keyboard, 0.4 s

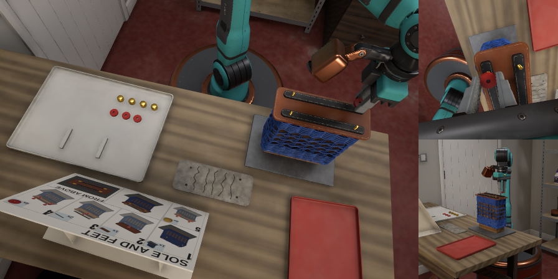R 385 545 346, -1 100 0, -24 0 -97, 26. Base. Camera 826, 4 91 40, 100 -5 0

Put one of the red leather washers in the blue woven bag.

> a1 f1 w1 x26
